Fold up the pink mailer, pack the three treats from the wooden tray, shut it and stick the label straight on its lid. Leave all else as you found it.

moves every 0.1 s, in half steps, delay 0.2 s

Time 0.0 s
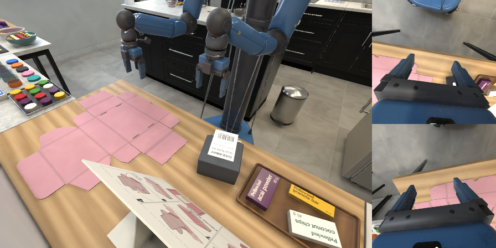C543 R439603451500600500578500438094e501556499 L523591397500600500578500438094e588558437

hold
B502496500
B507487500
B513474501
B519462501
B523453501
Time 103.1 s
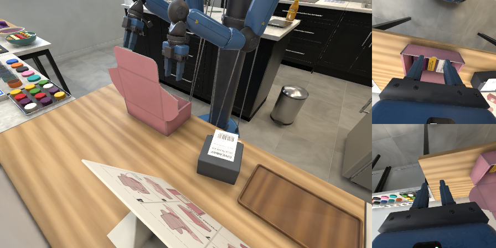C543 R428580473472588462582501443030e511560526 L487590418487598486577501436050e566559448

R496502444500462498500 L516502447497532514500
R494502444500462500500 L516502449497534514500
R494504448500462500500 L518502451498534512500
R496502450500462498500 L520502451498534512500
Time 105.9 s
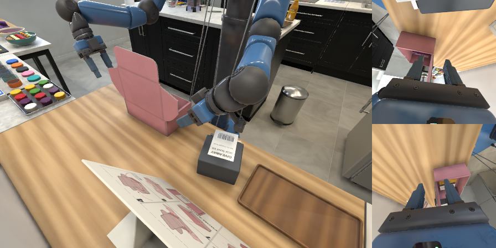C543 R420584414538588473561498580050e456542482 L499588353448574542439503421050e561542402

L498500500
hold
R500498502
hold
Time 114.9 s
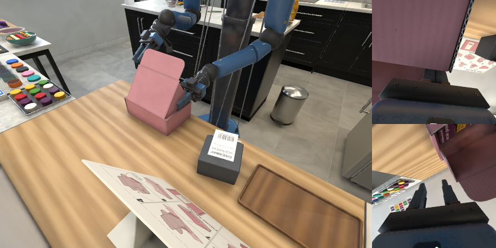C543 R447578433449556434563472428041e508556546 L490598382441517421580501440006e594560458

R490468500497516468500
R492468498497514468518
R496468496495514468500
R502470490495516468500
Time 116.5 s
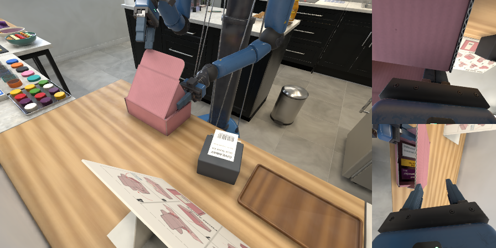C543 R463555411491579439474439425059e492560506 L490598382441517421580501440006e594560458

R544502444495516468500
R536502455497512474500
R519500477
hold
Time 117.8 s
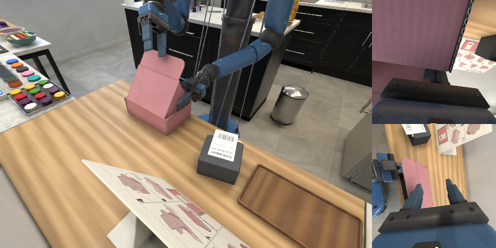C543 R474556397504577436449447432059e490558496 L490598382441517421580501440006e594560458

R511518516512500490500
R523540533523500483508
R521552529527500481500
R515560521527500481514
R506572508525500483500
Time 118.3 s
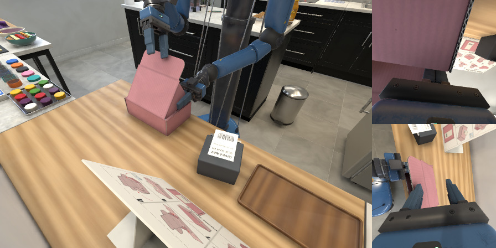C543 R476560400510581443446456429058e490558497 L490598382441517421580501440006e594560458

R500580502523500485500
R492570492519500487497
R487558483519498487480
R483544479514500493500
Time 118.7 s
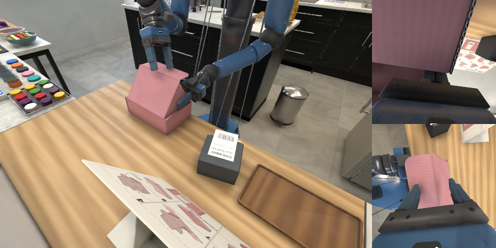C543 R478574402521588458441477423072e489557495 L490598383440516421580501440006e594560458

R481544477
R489526480488500508500
R492508488477500515486
R498502498479500515500
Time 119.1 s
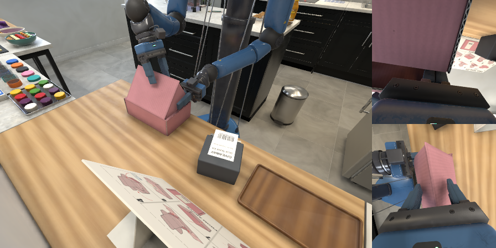C543 R475583399528590468440490421056e486555489 L490598382441517421580500441006e593560458

R502500504488500510497
R502502502
hold
hold
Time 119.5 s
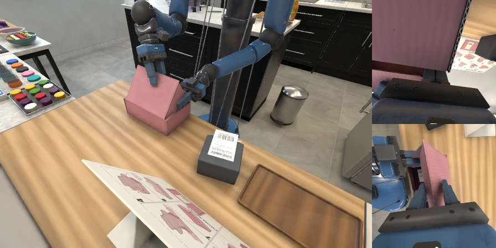C543 R474584398520588457442475423040e488557495 L490598382441517421580500440006e594560458

L500500500500500500510
hold
hold
hold
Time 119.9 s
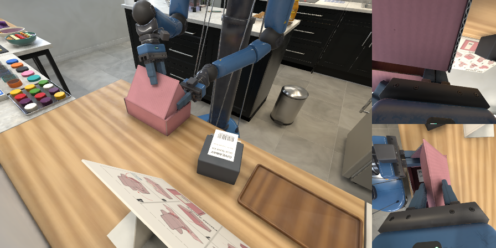C543 R474584398520588456442475423040e489557495 L490598382441517421580500440006e594560458

hold
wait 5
L500502498
hold
hold
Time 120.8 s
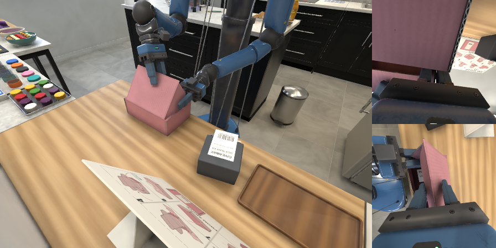C543 R474584398520588456442475423040e489557495 L490598383441517421580500440016e594560458

hold
R500502500500500500505 L523492531
L544486564
L553484576
R502504500 L556482564
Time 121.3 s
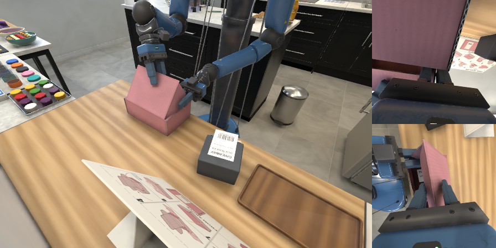C543 R474584398520588456442475423040e489557495 L494598387441517421580500441016e601559459

R508514508492500506500 L568484513
R513526517481500513500 L575484463502500502518
R515530519475500517500 L556484456510496510500
R513532517473500519500 L527486471517492519500
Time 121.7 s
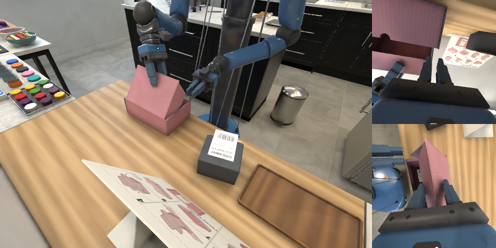C543 R475585399518587454442472424046e490558498 L505594396441517421580500440016e612556461

R509532514473500519500 L507488480521490525500
R508534512473500519500 L501490482523488525500
R508536510473500521500 L499490482525488525500
R508532510473500521510 L497488482525488527500
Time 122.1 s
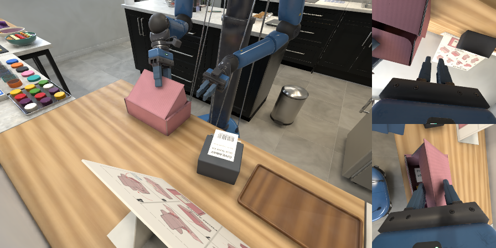C543 R478591402506578438448449431046e496561514 L513591388443520420582517445026e614554470

R513514519473500519500 L497488484525488527500
R519496527475500517514 L499488484525490525500
R523484533 L501488484525490525500
R523484533498500502516 L499488486525488527500
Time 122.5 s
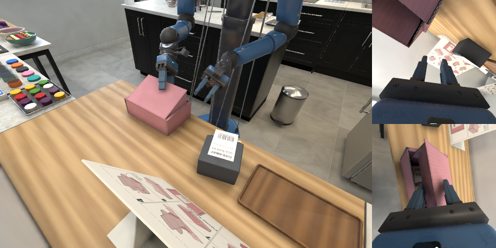C543 R480597405495564423458429444046e499561528 L513589384446524420580543459034e612554470

R515510521 L499490486525488525500
R508538510 L499490484525490525500
R504550504 L499490482523490525500
R504546502 L497488482523488527500
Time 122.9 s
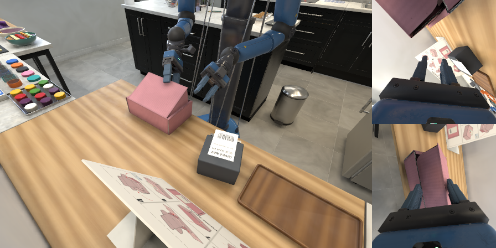C543 R484597411492559420461424448063e500559538 L512586381447531421571566478034e608555471

R502538502 L497488484525488527500
R502532502 L499488486525490525500
R500530502 L499488486525490525500
R500524502 L499490484525488525500
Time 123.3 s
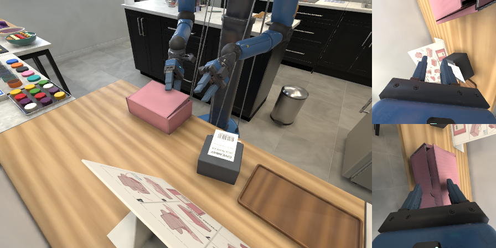C543 R485606412492559420461424448063e500559537 L512584377447535422557582498034e605556472

R500480502 L499488484525488525500
R498438502502500498500 L497488486525490527500
R492434502506500494500 L497488486523490527500
R486452503510500492500 L499488486521490523500
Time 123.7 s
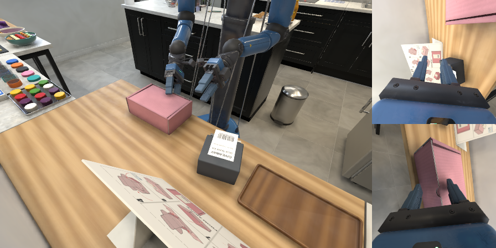C543 R485607412492559420461424448063e500559538 L512582374447539425542589517034e603557471

R482460503512500490500 L498492492513494515500
R482462503514500491500 L500498498506498504500
R482462505514500491500
R482466507512500492500
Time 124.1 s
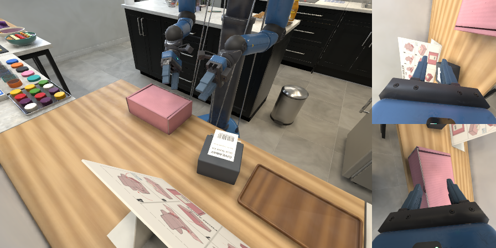C543 R482594413496566425456432442063e501560535 L511579372445542428526591533034e599558471

R488478504508500494500
hold
R500500500500500500500
hold
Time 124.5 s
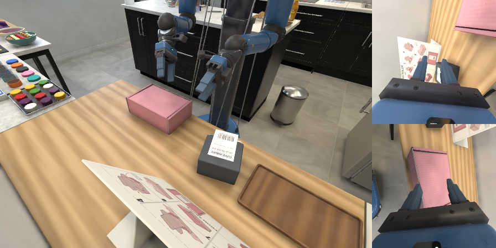C543 R479588414500572430453438437063e501560531 L511579371445542428526591533034e599558471

hold
L500500500
L508504500500498500500
L544522502500486500500
L582542503500474500500
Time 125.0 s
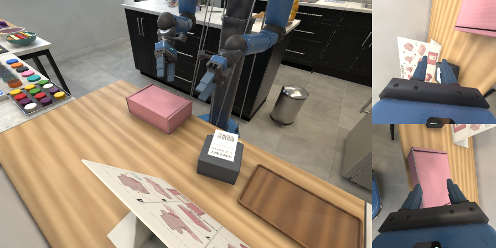C543 R479588414500572430453439437063e501560531 L511579372445542428526591533034e599558471

L600550506500470500500
L600550506498470500500
R500498500 L580550493498474500500
L555550478500480500500
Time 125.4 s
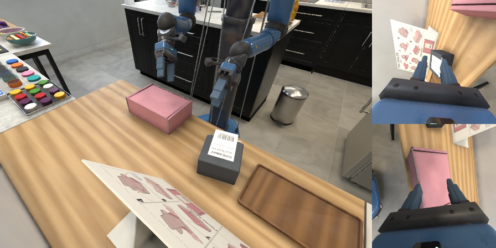C543 R479588414500572430453439437063e501560531 L526587372457543420521590537034e604555478

L520550455
L490546442
L488528459
hold
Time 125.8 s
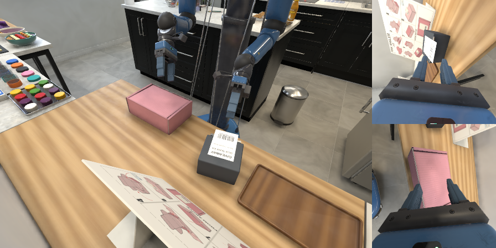C543 R479588415500572430453438437063e501560531 L537600365469542415515591539034e599556477

hold
hold
L500498500
L498500496
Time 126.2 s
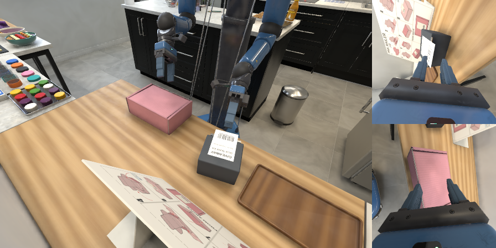C543 R479588414500572430453439437063e501560531 L536602362469542415515591540034e598557476

L495500482500498500500
L491500468
L489498464
L491500468
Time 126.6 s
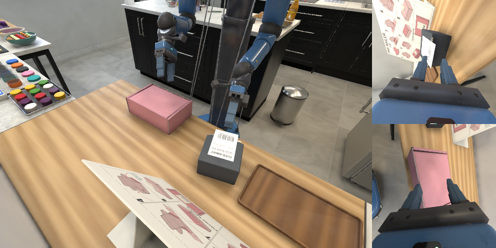C543 R479588414500572430453438437063e501560531 L536602361470542415515591540034e597557475

L491498472
L493500478
L497498486
hold
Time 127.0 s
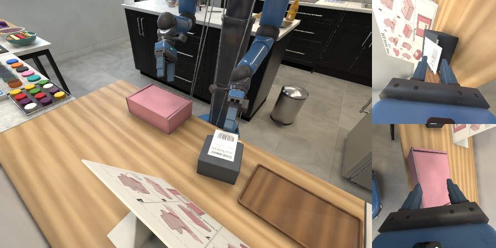C543 R479588414500572430453439437063e501560531 L534602353470542415515591540034e592559469

L500500500
L500500502500500500497
hold
hold
hold
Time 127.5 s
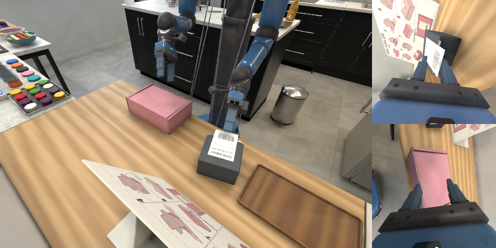C543 R479588414500572430453438437063e501560531 L533602351470542415515591540034e591559468

L500500500500500500497
hold
L500500500500500500497
hold
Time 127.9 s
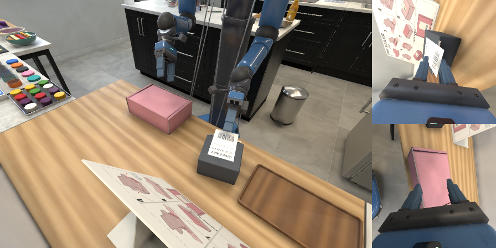C543 R479588414500572430453439437063e501560531 L533602351470542415515591540028e591559468

L500498500500500500497
hold
L500500500500500500497
hold
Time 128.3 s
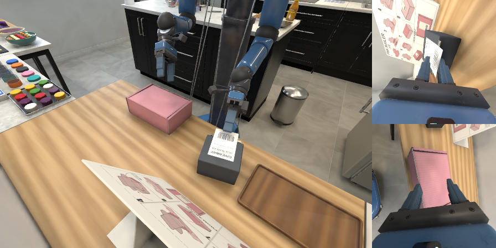C543 R479588414500572430453438437063e501560531 L533602351470542415515591540022e591559468

L500500500500500500497
hold
L500498500500500500497
hold
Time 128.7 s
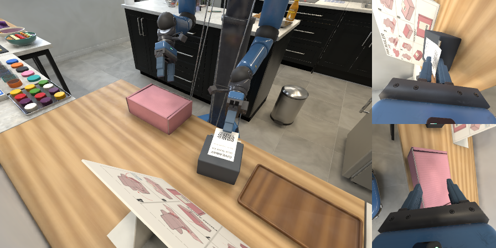C543 R479588414500572430453438437063e501560531 L533602351470542415515591540016e591559468

L500500500500500500497
hold
L500500500500500500497
hold
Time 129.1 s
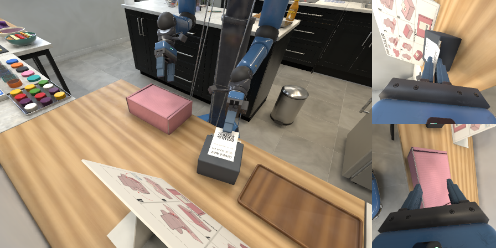C543 R479588414500572430453438437063e501560531 L533602351470542415515591540010e591559468

L500500500500500500497
hold
hold
hold
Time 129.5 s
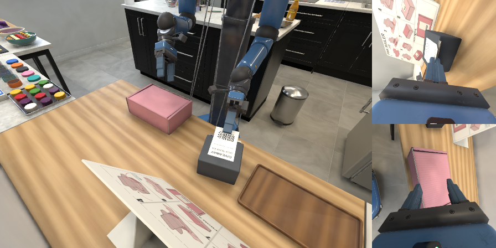C543 R479588414500572430453438437063e501560531 L533602351470542415514591540000e591559468

L500500500500500500500
R496500500502500500466 L500498502
R468498501514502495500 L504486510
R438494502526502489500 L507468522
R426490501531502487500 L511450532
R424490503530502489500 L511436536
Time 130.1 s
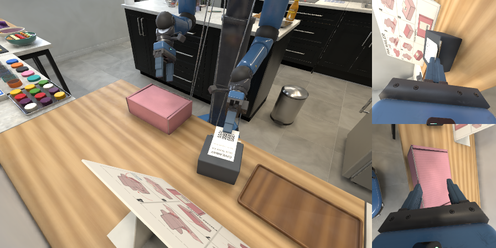C543 R476588414501575433451442435063e500561528 L533601352470542414514591540000e592559469

R424490503532504489500 L512422541
R424490503534504489500 L508416546
R426488503532502489500 L478438551500504500500
R426488503532502489500 L442468554500510500500
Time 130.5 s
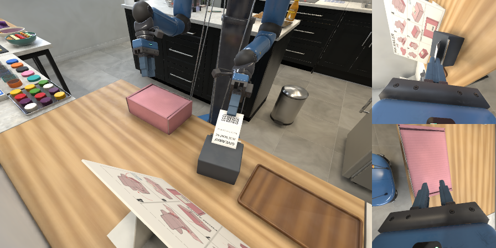C543 R459586415508587452445464425029e492560510 L536587360470542415515591540000e598557477

R426488503533504487500 L418488555500514500500
R430488503530504489500 L406496558500516500500
R456492502518502495500 L402500558500516502500
R486496501506500498500 L404500558500516502500
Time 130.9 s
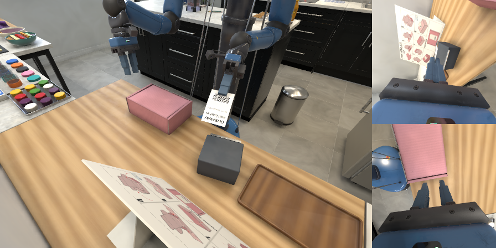C543 R443584416516595475441489420029e477554492 L526578372464543417517591539000e606555475

L406500562500516500500
L404498562500516500500
R502500500 L404498560500518500500
L404502558500516500500
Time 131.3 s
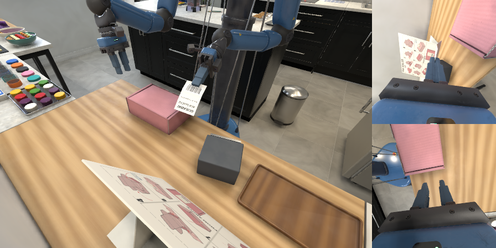C543 R437583417519597483441497420029e472551487 L505578386455542421521591536000e605558463

L412514555500510500500
L420522549502506500500
L426526545
L434526541
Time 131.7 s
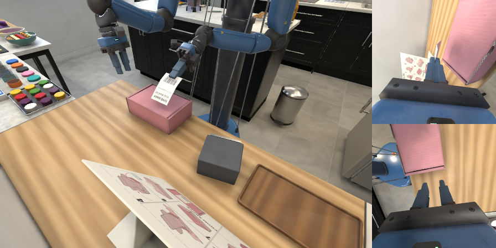C543 R437583417519597482441497420029e472551487 L484579399447542426525591534000e594560455

L461516527
L488506510
hold
hold
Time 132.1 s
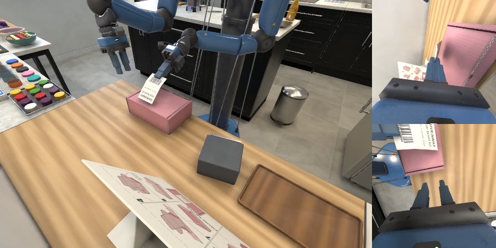C543 R437583417519597482441497420029e472551487 L471584407446542427525591534000e583561453

hold
hold
R535508479 L500512500
R574518461 L500526502
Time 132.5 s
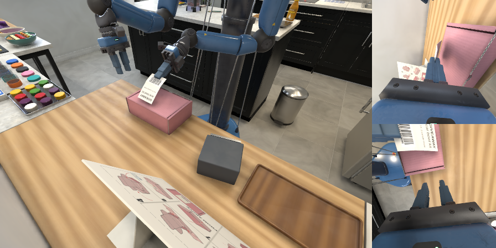C543 R438583417519597482441497420029e472551487 L471584407446542427525591534000e583561453

R588522453 L504532504
R584522455 L510532508502500498500
R564536462 L510532510504500496500
R541550474 L508532512506500496500
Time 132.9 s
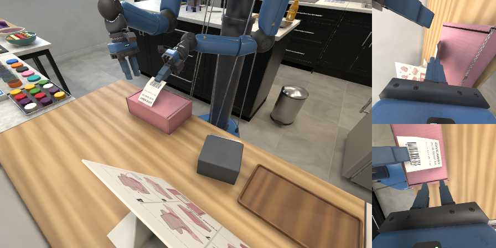C543 R450586410519597482441497420029e478552486 L471589408446542427525591534000e583561453

R527550481 L506532510508500494500
R521544487 L504530508508500492500
R510532492 L502524504508500494500
R504522496 L502520502508500494500
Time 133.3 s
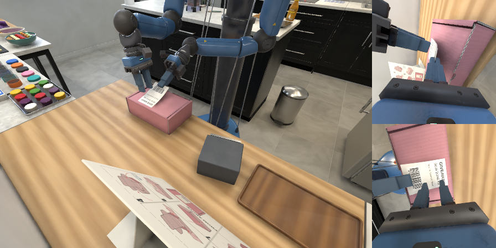C543 R461597402519597483441497420029e482553485 L473597410448548429529588539000e583561453

R500518500 L502512500
R500518502 L502504500
R500512500
R500504500
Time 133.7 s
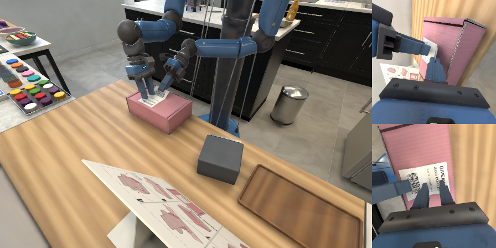C543 R462602402519597482441497420029e482553485 L474601411450553432531585542000e583561453

hold
hold
L500500502500500500508
hold
hold
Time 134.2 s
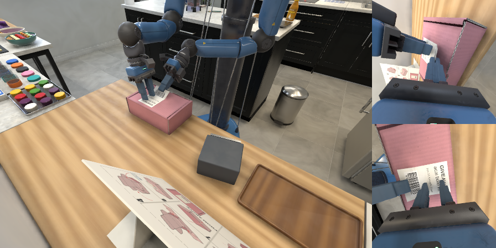C543 R462603402519597482440497420029e482553485 L474601411450552431531585542000e583561453

hold
hold
hold
L500500500
hold
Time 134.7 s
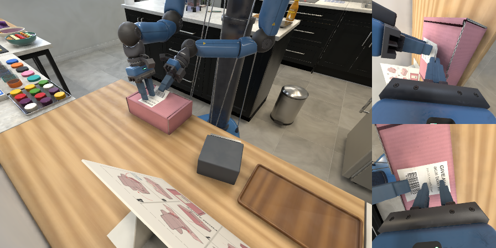C543 R462603402519597482440497420029e482553485 L474601411449552431531585542006e583561453

hold
hold
L506490508500500500505
R502502500 L513480519500500500533
R506492506 L521470523502500498500
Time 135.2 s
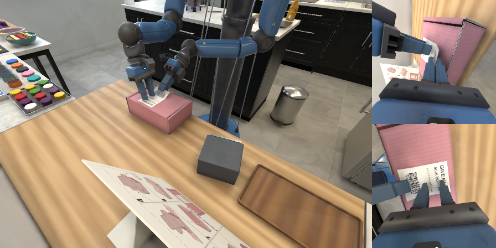C543 R462603402519597482440497420029e482553485 L474601411450552431531585542007e583561453

R511482514 L527460521
R517484525 L540450504504500496500
R523496533 L547452486508500494500
R521506529 L531470485
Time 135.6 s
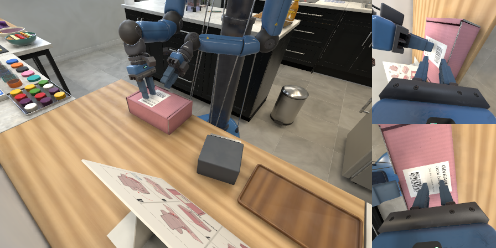C543 R464600404519597482440497420029e484554488 L479593415450554432532584543040e590561453

R513510519 L510490494
R506516508
R500516502
R500510500
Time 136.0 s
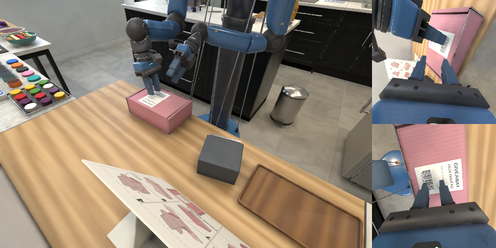C543 R467601409519597482440497420029e486556492 L485588413451557434534582546040e593560454

R500506500
hold
hold
hold
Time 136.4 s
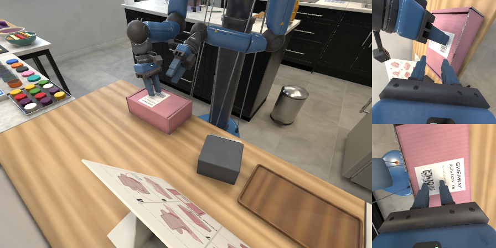C543 R467603409519597482440497420029e486556493 L485588413451557434534582546040e593560454

hold
L498500498
hold
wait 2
R494480506498500500532
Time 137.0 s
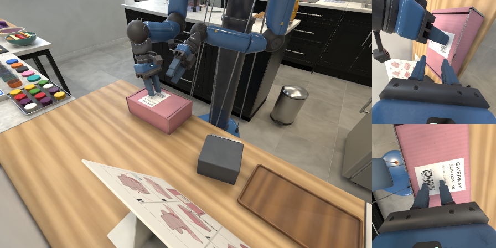C543 R467603409519597482440497420029e486556493 L484588413451557434534582546040e593560454

R483454515494500502500
R463444533486498505500
R442446552480498507500
R434448559476498509500
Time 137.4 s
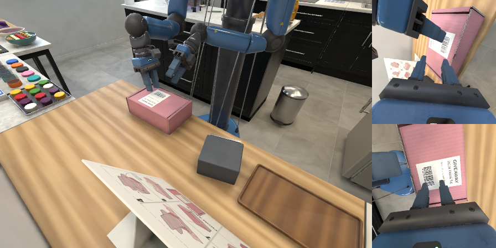C543 R465597411518596479441493420029e486557494 L484588413451557434534582546040e593560454

R432450561476498509500
R432450559476500509500
R438452554478500509500
R463472533486500505500
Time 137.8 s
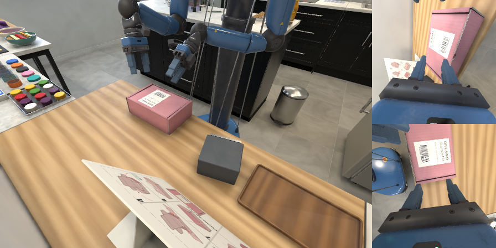C543 R450585425512592462443475422061e488559506 L484588413451557434534582546040e593560454

R488492512
R498500500
hold
hold
